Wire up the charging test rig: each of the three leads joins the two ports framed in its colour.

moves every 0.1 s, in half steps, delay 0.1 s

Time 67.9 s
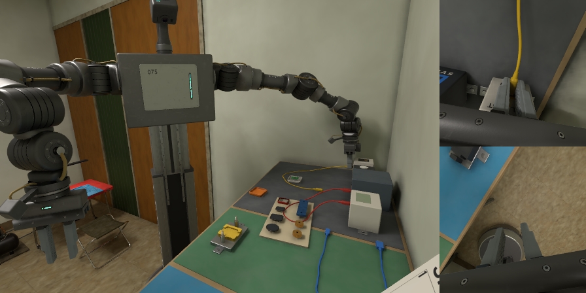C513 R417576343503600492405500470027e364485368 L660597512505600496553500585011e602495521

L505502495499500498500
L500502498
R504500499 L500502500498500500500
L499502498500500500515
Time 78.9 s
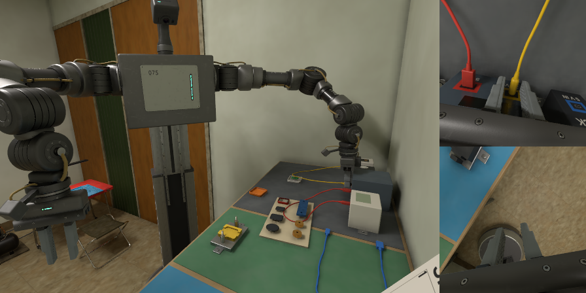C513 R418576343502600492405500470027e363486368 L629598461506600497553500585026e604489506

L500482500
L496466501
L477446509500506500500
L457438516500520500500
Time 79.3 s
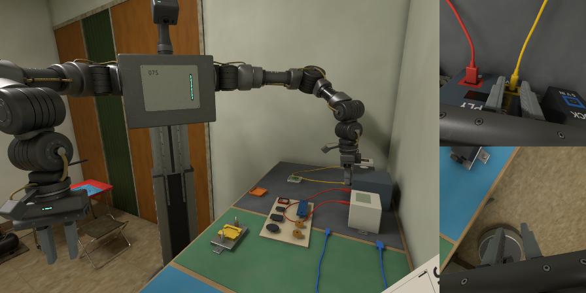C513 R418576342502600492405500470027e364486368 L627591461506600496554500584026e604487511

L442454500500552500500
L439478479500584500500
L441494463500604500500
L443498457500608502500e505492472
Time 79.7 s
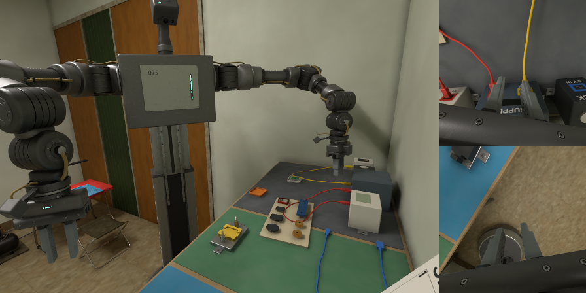C513 R418576343502600492405500470027e364486368 L615585459504600494588500547026e604485515

L447498456500608502500
L449498456500606500500
L452498455500608500500
L454498451500606500500
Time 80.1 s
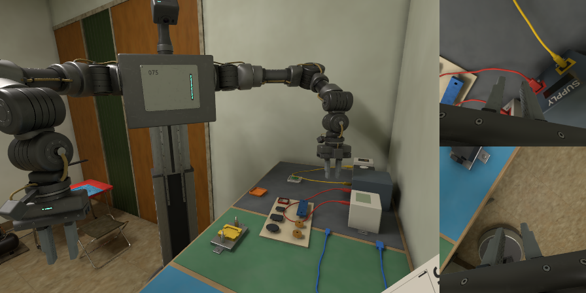C513 R418576343502600492405500470027e364486368 L605585450498600493596500473026e604484507

L459498449500606500500e500488436
L460498447500606500500e497484429
L462496445500608500500
L462498447500606500500e491500430
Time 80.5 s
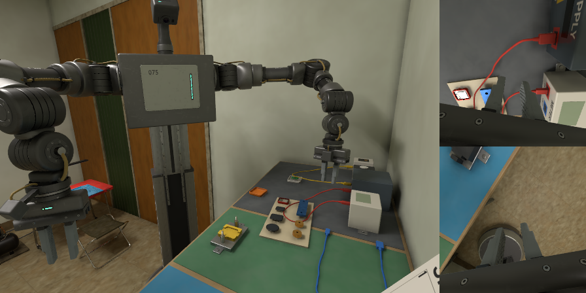C513 R418576343502600492405500470027e364486368 L597584439494600497552500414026e604481493

L464498446500606500500e487504429
L464498446500608500500e484496424
L467496444500608500500
L467496444500606500500
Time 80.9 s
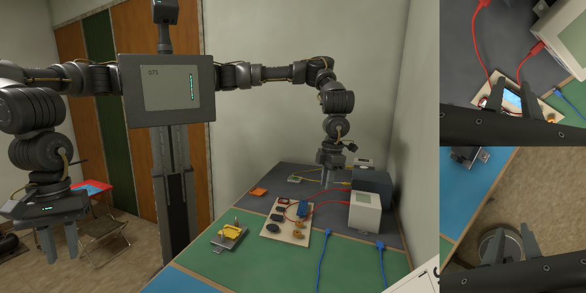C513 R418576343502600492405500470027e364486368 L590584429493600501489500401026e601482481

L467498442500608500500
L469496443500608500500e470502429
L471496443498606500500e469498434
L473498442498608501500e463496433
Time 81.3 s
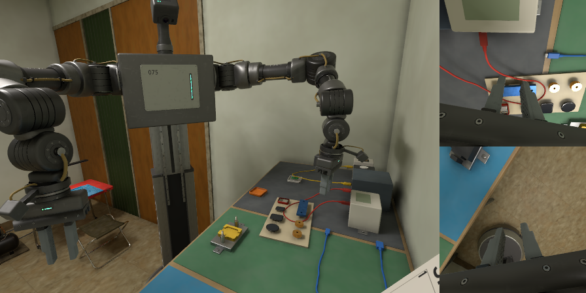C513 R418576343502600492405500470027e364486368 L583583416496600506418500443026e594480462

L478496439500606500500e463498433
L481498437500606500500e459498434
L483504438500604500500e460502438
L486512439500600500500e461512443
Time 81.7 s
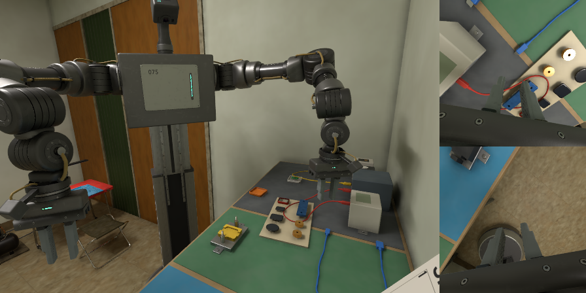C513 R418576343503600492405500470027e364485368 L579583403501600507401500513026e586479449

L489538452500580500500
L494560467500556500500
L498562485498528500500e484554482
L499548496
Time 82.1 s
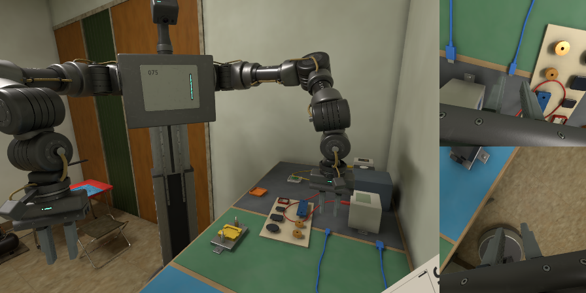C513 R418576342502600492405500470027e364486368 L577593396504600507415500553026e579487441

L501526502
hold
L500500502
hold
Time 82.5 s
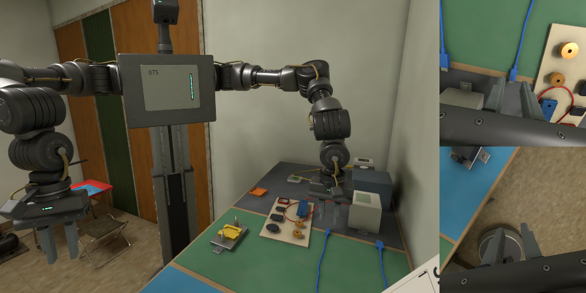C513 R418576343502600492405500470027e364486368 L578596396504600506415500553026e579490441

hold
L500512500
L500526500
L500540500
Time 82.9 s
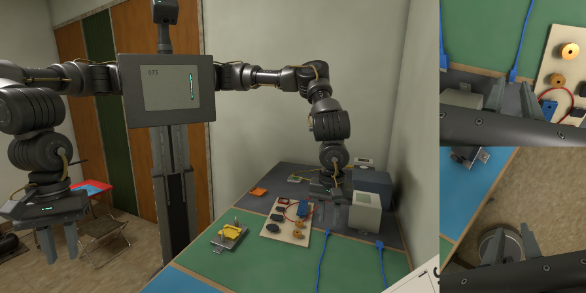C513 R418576343502600492405500470027e364486368 L577599396504600506415500553026e579492441

L500542500500498500500
L500536500
L500524500
hold
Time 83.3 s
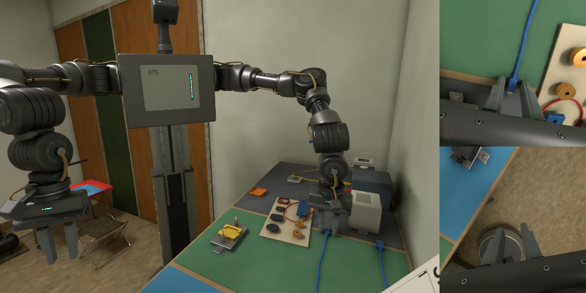C513 R418576343502600492405500470027e364486368 L578606396504600506415500552026e576498440

hold
L500502500
hold
hold
L500502500500500500474
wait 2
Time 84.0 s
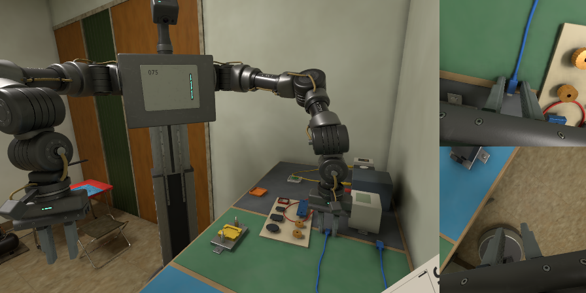C513 R418576343503600492405500470027e364486368 L578606396504600506415500553026e576498440

hold
hold
hold
L500494500
L500478500
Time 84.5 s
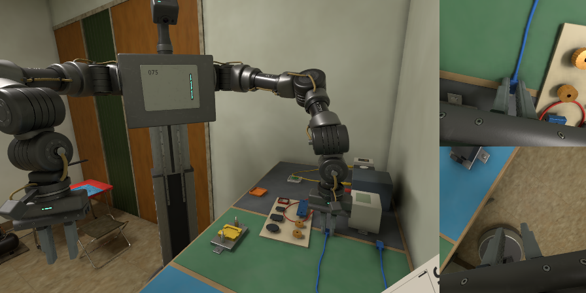C513 R418576343502600492405500470027e364486368 L577606396504600506415500553012e576498440

L501452502500494500500
L502426507500482500500
L506404516500458500500
L508384527502430500500
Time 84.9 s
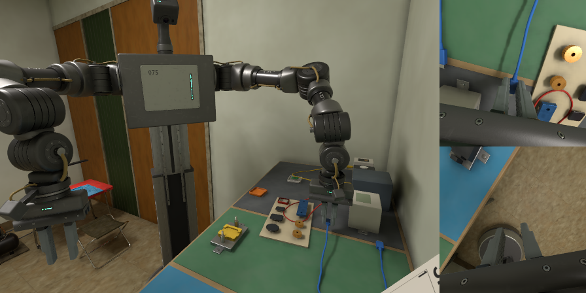C513 R418576343502600492405500470027e364486368 L578593397503600506409501541012e581489444

L512380536502410500500
L515384541501402502500e541434558
L515402545501398502500e538436561
L517422548502396500500e532442560
